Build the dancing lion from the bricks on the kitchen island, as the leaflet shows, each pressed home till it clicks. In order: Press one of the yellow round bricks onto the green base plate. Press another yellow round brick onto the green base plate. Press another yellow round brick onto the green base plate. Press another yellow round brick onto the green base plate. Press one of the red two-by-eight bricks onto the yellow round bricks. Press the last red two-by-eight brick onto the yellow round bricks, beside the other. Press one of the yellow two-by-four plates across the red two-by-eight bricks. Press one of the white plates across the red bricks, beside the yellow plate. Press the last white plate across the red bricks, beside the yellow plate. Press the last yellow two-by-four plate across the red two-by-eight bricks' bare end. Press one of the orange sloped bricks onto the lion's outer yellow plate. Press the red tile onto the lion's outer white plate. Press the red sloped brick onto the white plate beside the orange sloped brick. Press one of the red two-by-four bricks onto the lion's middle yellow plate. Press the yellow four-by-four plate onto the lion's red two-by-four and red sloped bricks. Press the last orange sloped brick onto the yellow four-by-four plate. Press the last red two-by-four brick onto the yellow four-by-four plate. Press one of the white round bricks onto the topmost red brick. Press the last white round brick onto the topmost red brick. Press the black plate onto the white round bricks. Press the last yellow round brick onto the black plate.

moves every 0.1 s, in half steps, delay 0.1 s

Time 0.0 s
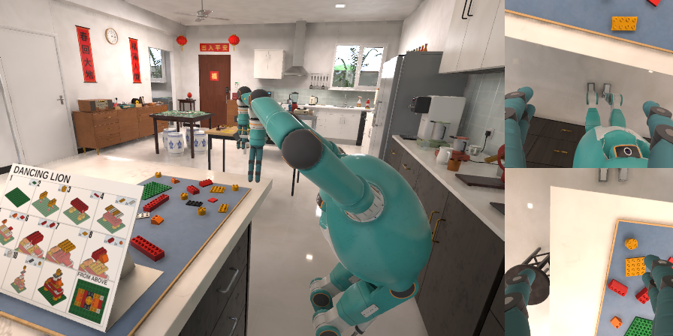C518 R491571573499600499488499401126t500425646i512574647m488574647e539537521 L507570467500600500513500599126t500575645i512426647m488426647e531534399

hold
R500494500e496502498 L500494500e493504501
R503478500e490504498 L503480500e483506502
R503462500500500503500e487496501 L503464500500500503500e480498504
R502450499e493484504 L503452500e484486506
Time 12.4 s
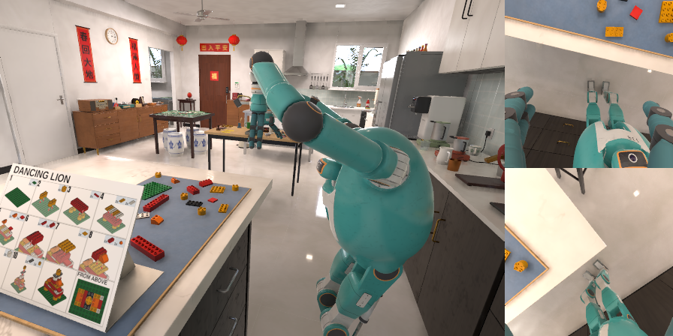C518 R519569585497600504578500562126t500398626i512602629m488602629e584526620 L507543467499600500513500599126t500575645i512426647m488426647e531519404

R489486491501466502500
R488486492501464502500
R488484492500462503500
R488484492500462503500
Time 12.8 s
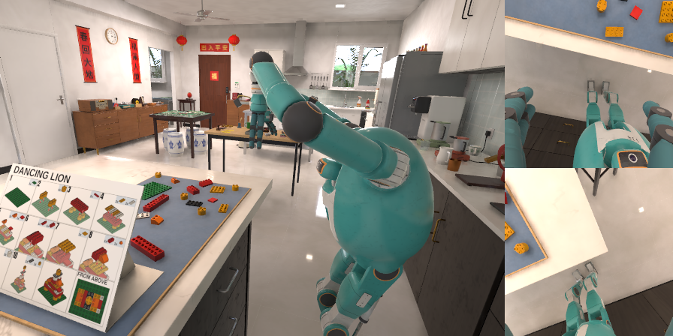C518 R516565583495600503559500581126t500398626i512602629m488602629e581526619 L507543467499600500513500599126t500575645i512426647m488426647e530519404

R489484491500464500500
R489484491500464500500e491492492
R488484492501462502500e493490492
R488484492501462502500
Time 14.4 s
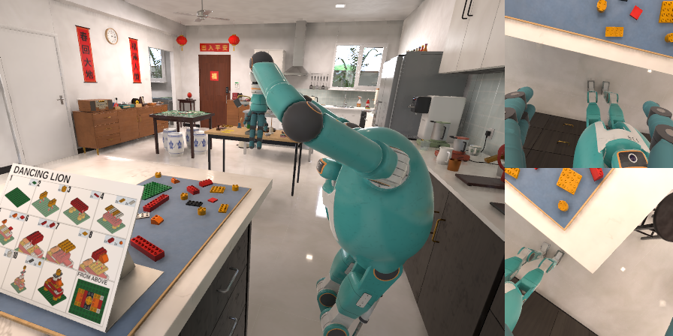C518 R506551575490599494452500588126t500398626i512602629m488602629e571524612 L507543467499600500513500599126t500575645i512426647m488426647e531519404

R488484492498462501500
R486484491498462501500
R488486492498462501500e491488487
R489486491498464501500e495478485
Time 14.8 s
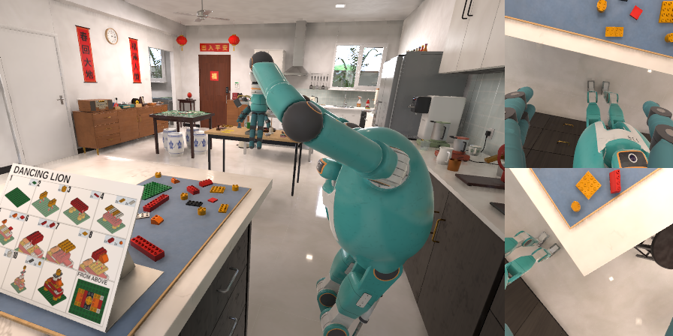C518 R503548573491599490429501570126t500398626i512602629m488602629e567524610 L507543467499600500513500599126t500575645i512426647m488426647e531519404

R489482491498464501500e493482485
R488486492500464500500e488488484
R488486492500468500500e491486484
R492486494498474501500e494486487
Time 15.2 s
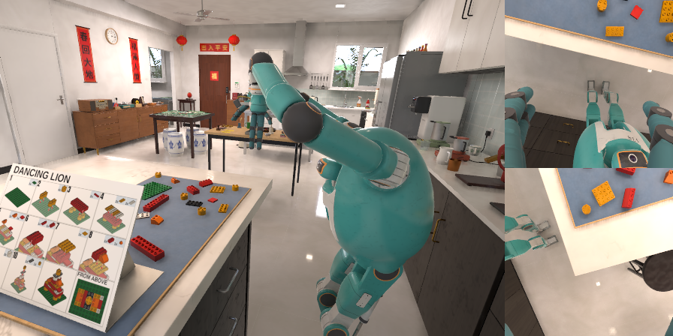C518 R500545572493599488412500548126t500398626i512602629m488602629e565520607 L507543467499600500512500599126t500575645i512426647m488426647e530519404

R495494497500482500500e495494491
R496496498500488500500
hold
R499500498
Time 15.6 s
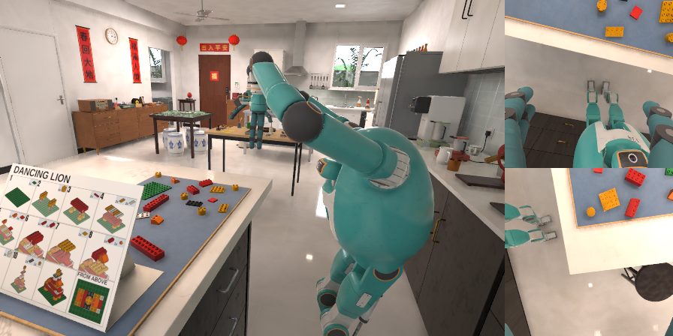C518 R499543571495599486407500537126t500398626i512602629m488602629e564518604 L507543467499600500513500599126t500575645i512426647m488426647e531519404

hold
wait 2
B503501505
B509503513
R497500500 B516505523
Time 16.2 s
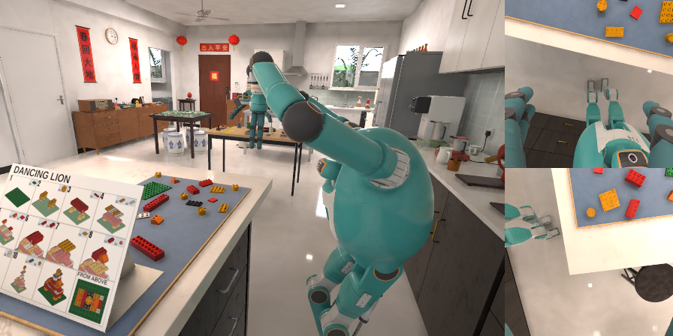C518 R499543570495599486407500537126t500398626i512602629m488602629e563518604 L507543466499600500512500599126t500575645i512426647m488426647e531519404

B522508533
B527510542
B532512549
B537514556
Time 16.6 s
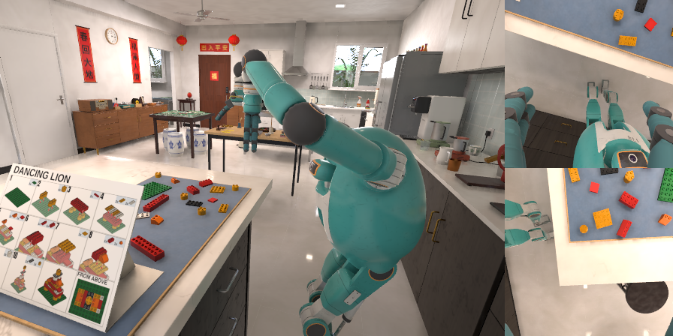C518 R482543557496599486404500528126t500398626i512602629m488602629e543518596 L500543454499600500503500600126t500575645i512426647m488426647e530519394

B542516563
B545518569
B548520573
B550521577
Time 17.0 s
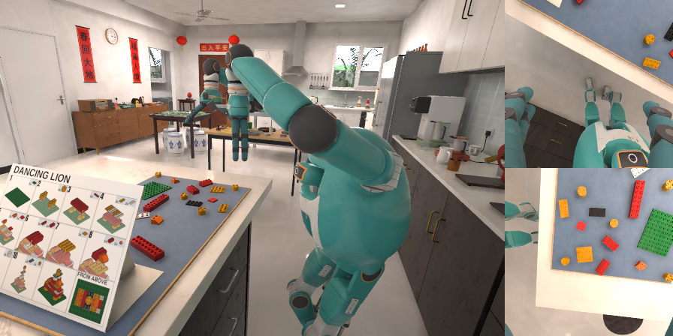C518 R454543526499599485400500509126t500398626i512602629m488602629e507518576 L491543428499600500484500599126t500575645i512426647m488426647e531519375

B551521579
B552521580
B552521581
B551521580
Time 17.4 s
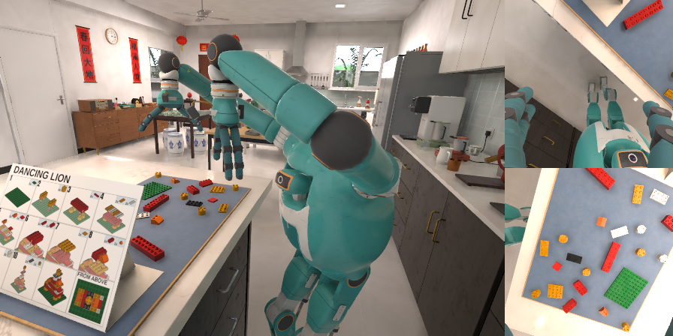C518 R427543479502599486401500485126t500398626i512602629m488602629e466518540 L486543393499600500461500592126t500575645i512426647m488426647e538519351

B550521577
B548519573
B545518569
B541516563
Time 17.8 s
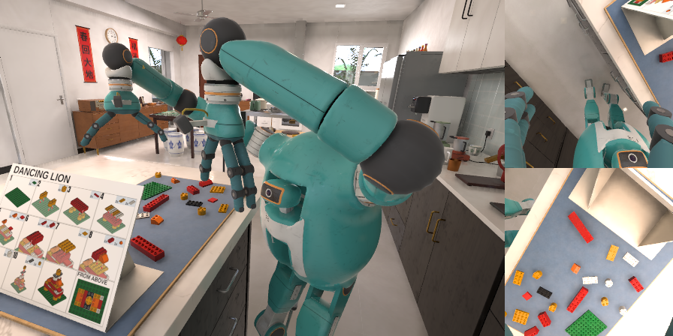C518 R412543428506599487407500462126t500398626i512602629m488602629e436518497 L490543358499600500440500580126t500575645i512426647m488426647e550519330

B537514557
B533512550
B527510542
B522508533
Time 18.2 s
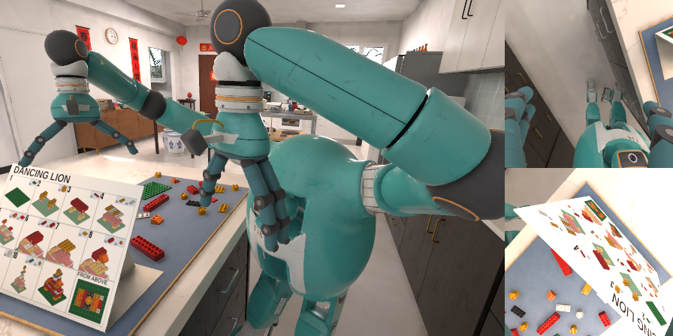C518 R409543388508599488415500447126t500398626i512602629m488602629e421518460 L498543333499600500427500568126t500575645i512426647m488426647e562519316

B516506524
B509503514
hold
hold
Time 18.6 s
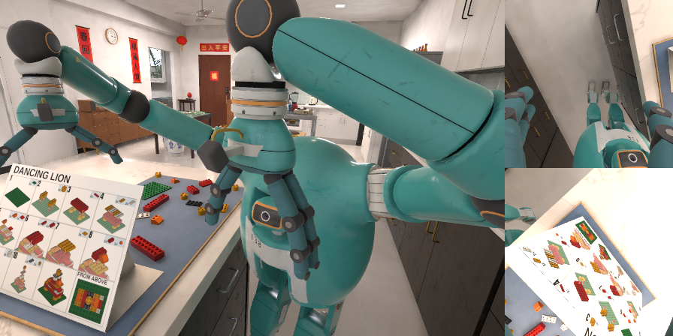C518 R410543370509599489420500440126t500398626i512602629m488602629e416518443 L503543322499600500422500563126t500575645i512426647m488426647e569519310

hold
hold
hold
hold
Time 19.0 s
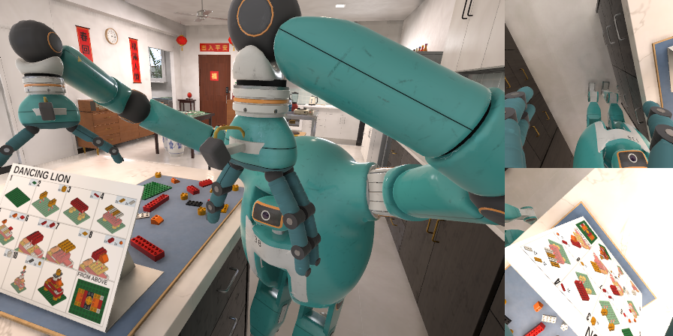C518 R410543371509599488420500440126t500398626i512602629m488602629e416518444 L503543324499600499422500563126t500575645i512426647m488426647e569519311

hold
R501500502t500501501i500499501m500499501
R507500505500504500500t500509508i500489506m500489506 L500500500
R515500508503508500500t500512510i500487508m500487508
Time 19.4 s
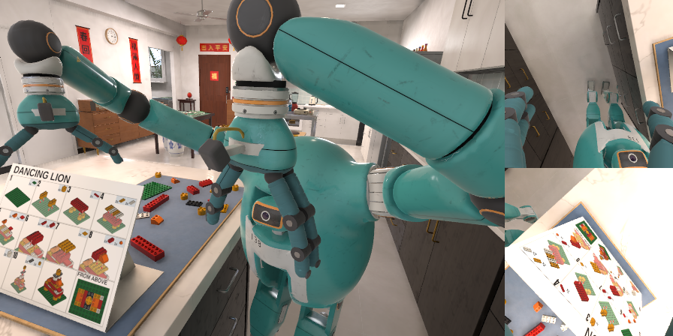C518 R410543371509599488420500440126t500399626i512602629m488602629e416518444 L503543323499600499422500563126t500575645i512426647m488426647e569519311

R527500516504516502500t500512510i500487508m500487508
R539500524504522502500t500512509i500488508m500488508
R552500532505528503500t500511508i500488508m500488508
R558500537505532503500t500511507i500489507m500489507
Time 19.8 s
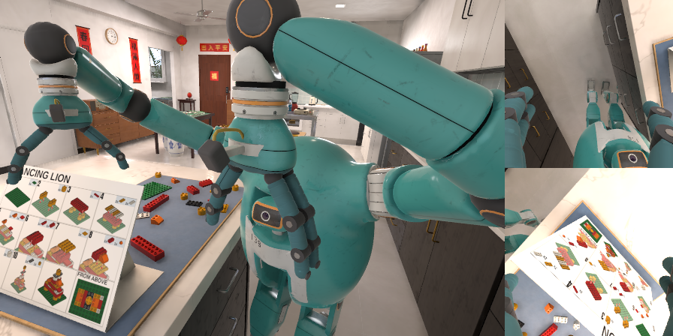C518 R416543374507599490414501450126t500412637i512587638m488587638e416517447 L503543323499600500422500563126t500575645i512426647m488426647e569519311

R561500537507534502500t500511506i500489506m500489506
R561500537507536502500t500510504i500489504m500489504
R561500537507536502500t500508502i500490502m500490502e510478518
R560498535507534502500t500506501i500488501m500488501
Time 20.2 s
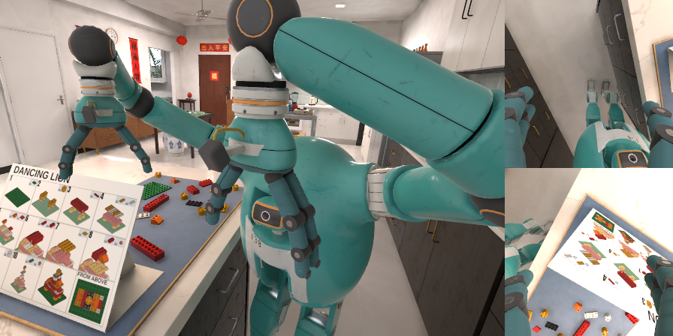C518 R429543382502600494404501473126t500425645i512574646m488574646e416515453 L503543323499600500422500563126t500575645i512426647m488426647e569519311

R553500534507530502500t500504500i500488500m500488500
R545500527506526500500t500506500i500489500m500489500
R531500518504518499500t500509500i500489500m500489500
R518500511503510500500t500509500i500489500m500489500
